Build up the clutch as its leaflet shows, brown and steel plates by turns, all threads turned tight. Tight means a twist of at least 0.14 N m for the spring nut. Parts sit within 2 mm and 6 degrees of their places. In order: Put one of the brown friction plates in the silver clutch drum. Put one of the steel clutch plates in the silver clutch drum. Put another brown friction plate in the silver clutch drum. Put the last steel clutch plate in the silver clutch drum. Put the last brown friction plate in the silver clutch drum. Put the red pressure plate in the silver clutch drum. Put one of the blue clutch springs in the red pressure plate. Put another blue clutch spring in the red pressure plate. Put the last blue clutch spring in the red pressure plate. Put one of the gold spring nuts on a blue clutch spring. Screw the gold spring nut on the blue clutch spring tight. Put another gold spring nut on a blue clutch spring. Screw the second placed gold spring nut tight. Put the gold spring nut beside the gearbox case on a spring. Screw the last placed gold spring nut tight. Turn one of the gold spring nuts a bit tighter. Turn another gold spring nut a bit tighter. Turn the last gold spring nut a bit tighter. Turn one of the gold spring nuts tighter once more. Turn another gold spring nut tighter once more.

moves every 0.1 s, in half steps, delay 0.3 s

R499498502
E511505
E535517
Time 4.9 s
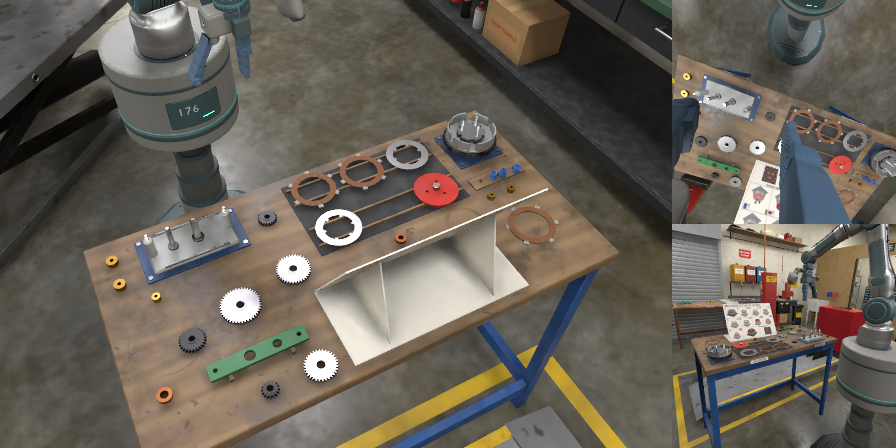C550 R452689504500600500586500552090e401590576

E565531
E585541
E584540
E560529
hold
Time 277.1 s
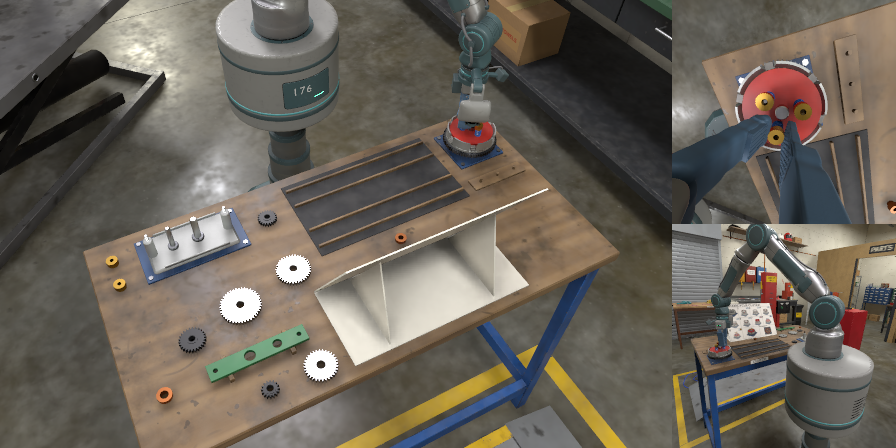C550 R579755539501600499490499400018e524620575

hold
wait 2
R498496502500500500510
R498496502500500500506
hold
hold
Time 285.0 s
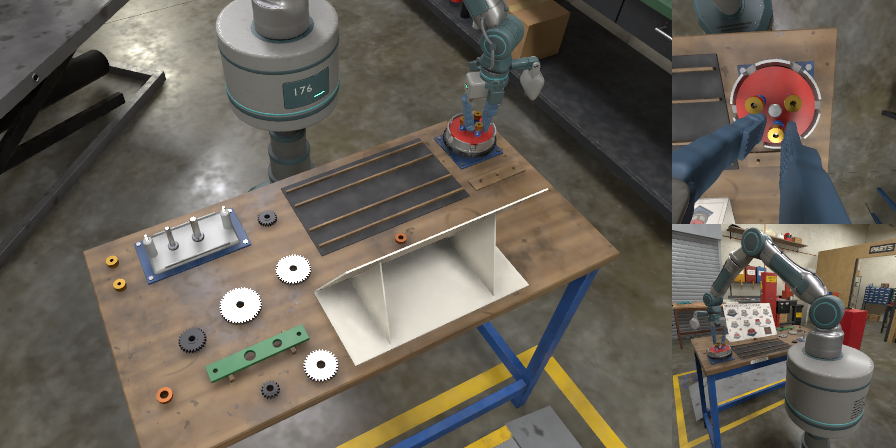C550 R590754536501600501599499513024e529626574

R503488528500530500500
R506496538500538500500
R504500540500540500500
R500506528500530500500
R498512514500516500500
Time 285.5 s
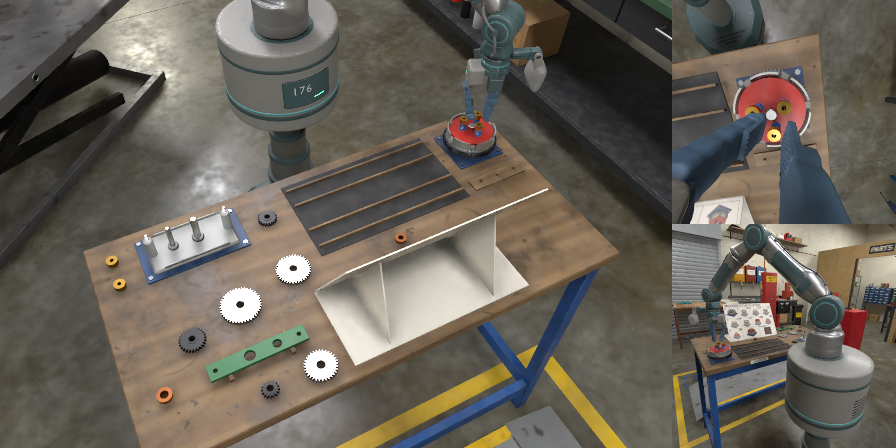C550 R591748540501600500600499496024e527622577

R499522504
R499530502
R498522500
hold
hold
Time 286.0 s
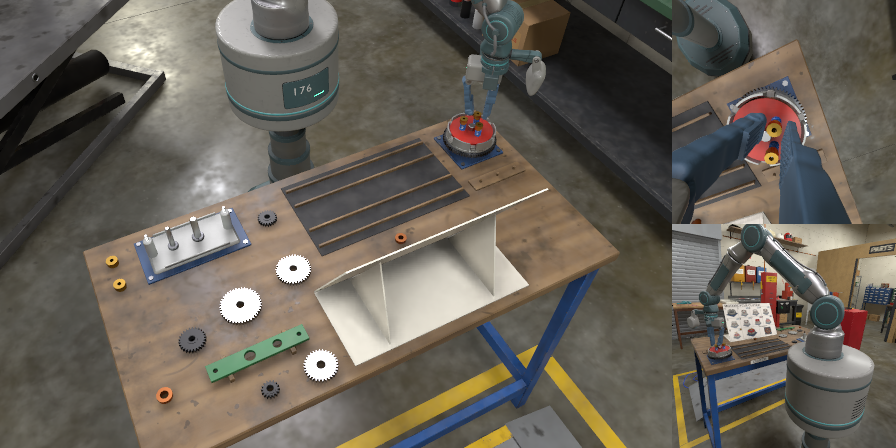C550 R591753545500600500597500477024e529623579

hold
hold
R494498501
R492498502502500500476
hold
hold
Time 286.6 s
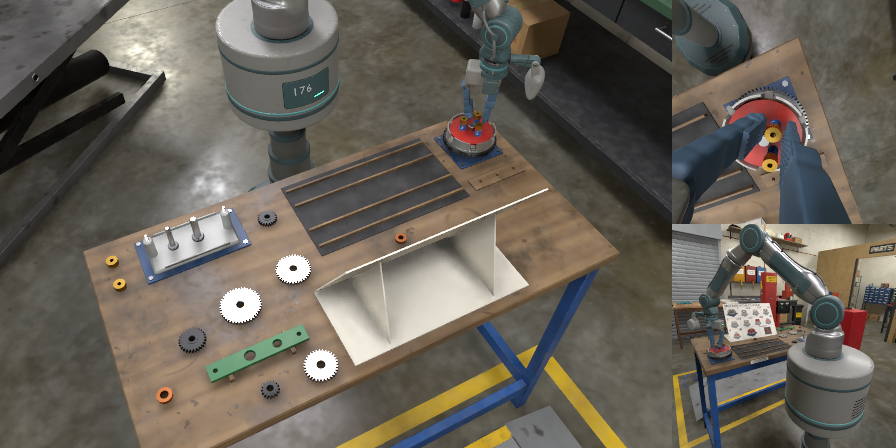C550 R591755545500600500597500477024e530625579

hold
hold
hold
R498496500498506500500
R496496499500534500500
R492496500500562498500
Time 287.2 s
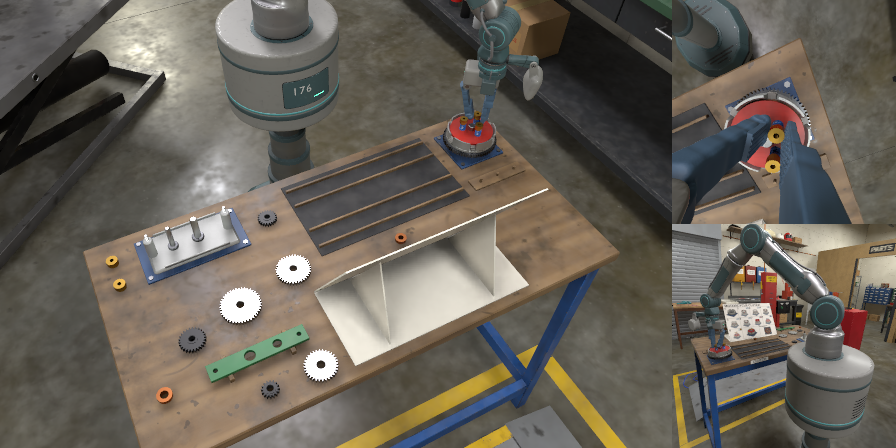C550 R591755545500600500597500477018e530624579

R491496499500576500500
R490496498500574500500
R490496500500556500500
R491496503500536500500
R492496503501522501500
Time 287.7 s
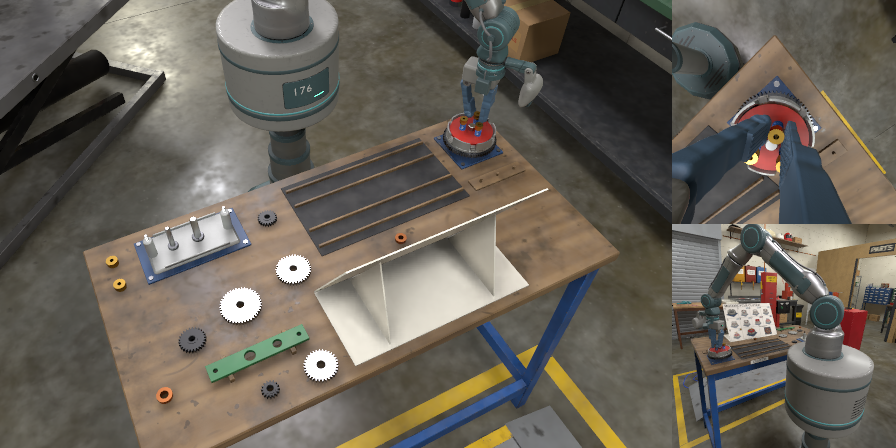C550 R590755545501600500581499442018e529624579

R492496504502516501500
hold
hold
R497496501500500500500
hold
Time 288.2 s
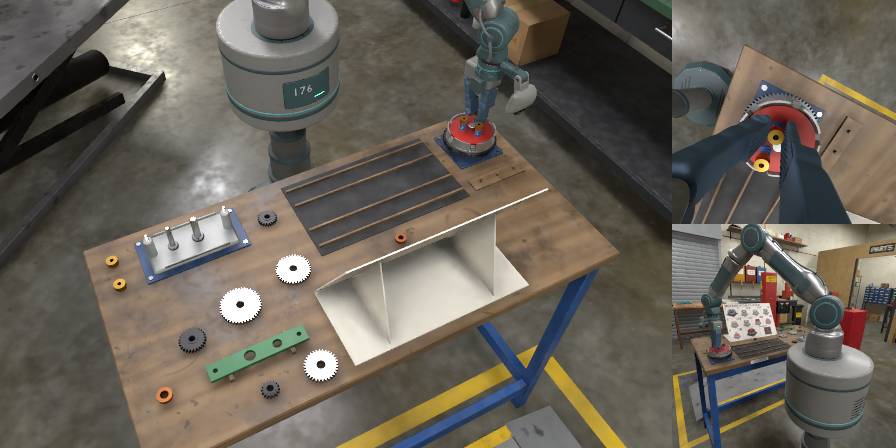C550 R590755544501600500558499418018e529624578

hold
hold
R496496502500500500510
R496496502500500500506
hold
hold
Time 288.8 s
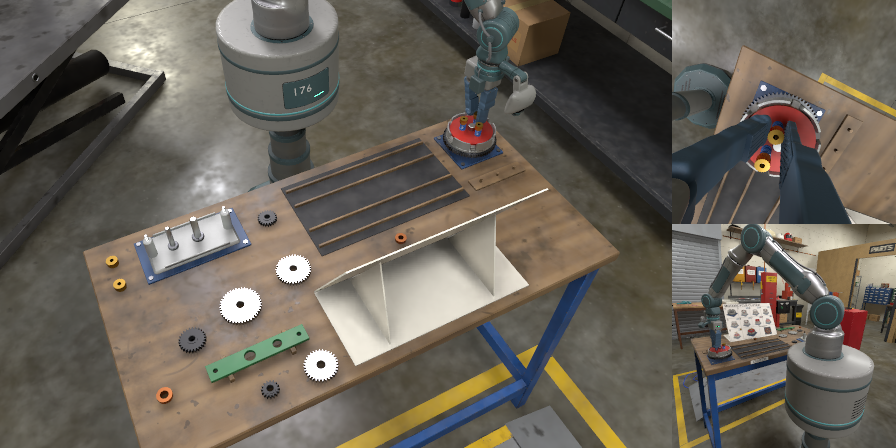C550 R590755544501600500557499418018e529624578

R496496502
R496486502
R494472501
R492464502
R490466500
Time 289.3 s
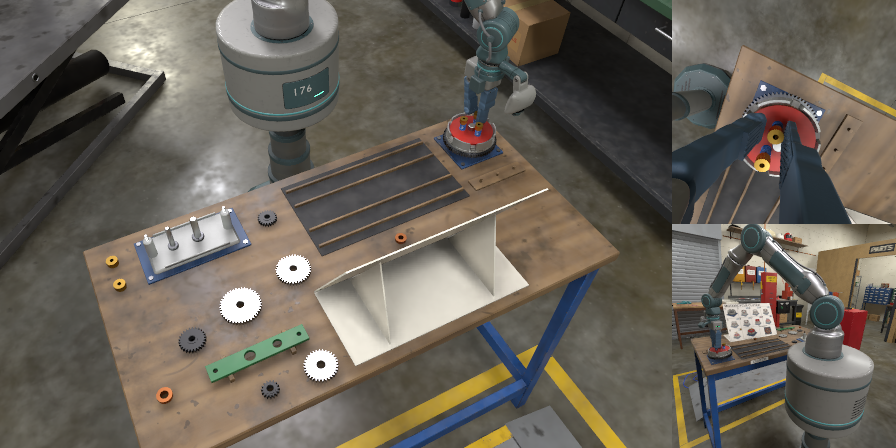C550 R590755544501600500557499418024e529624578

R482476495502498501500
R471488485
R463500476500498500500
R463500476500496500500
R472504485
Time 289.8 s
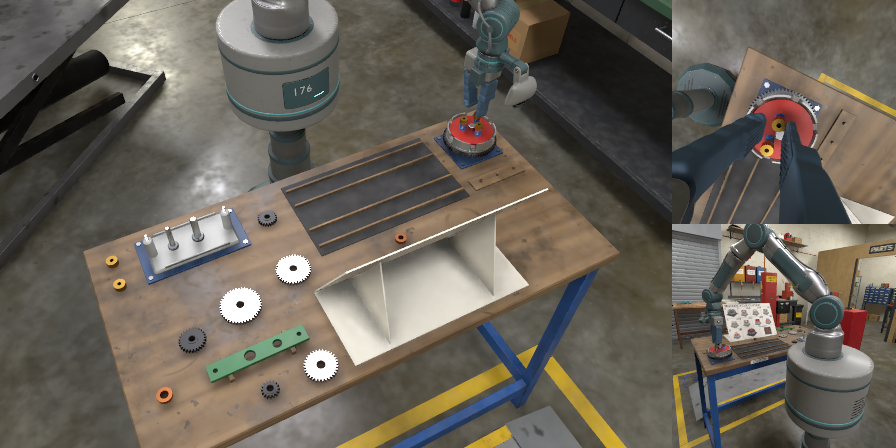C550 R588748543501600500557499418024e526620579

R485514494
R494524498
R497528500
R497520500
hold
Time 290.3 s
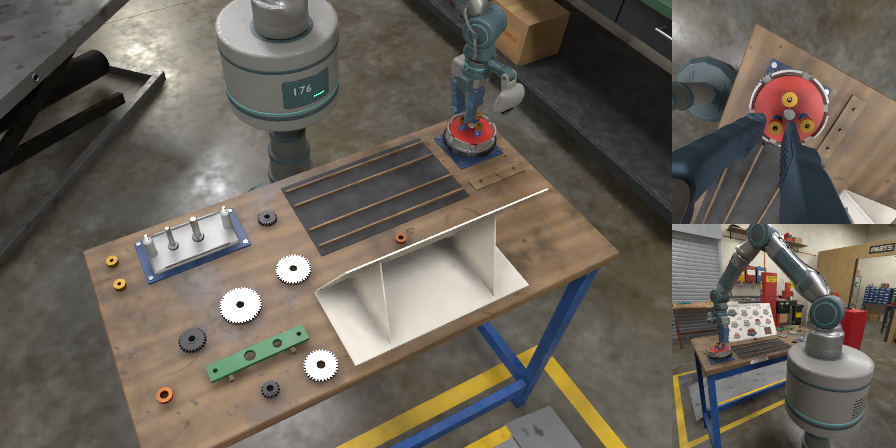C550 R581750539501600500559500419024e523619576

hold
hold
hold
R498498503
R496498505500500500476
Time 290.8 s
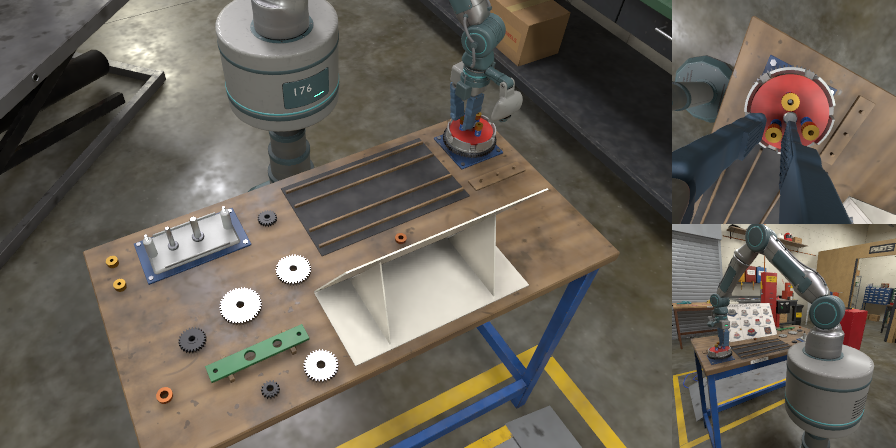C550 R581755539501600500559500419024e524622575

R496496505
hold
hold
R497498500500506500500
R493498503500532500500
R490498503500562500500
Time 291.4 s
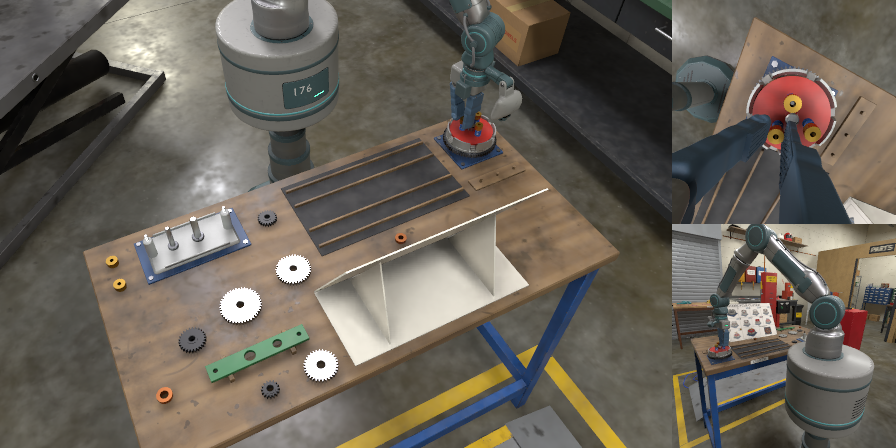C550 R581755539501600500559500419018e524621575

R489498503502576501500
R488498504502574501500
R490498506502552500500
R491498507500526502500
R492498508500512502500
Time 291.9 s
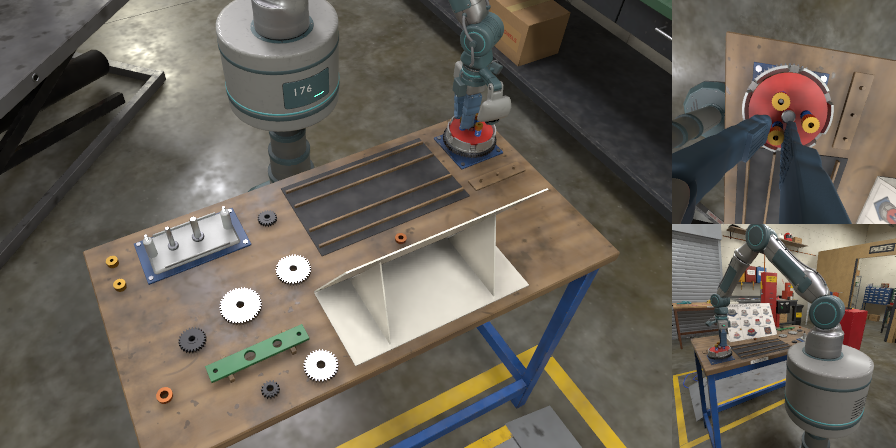C550 R580755539501600500525499403018e524621575

R494498508502508500500
R494498508502508500500
R494498508502510502500
R494498508502512502500
R494498508502512500500
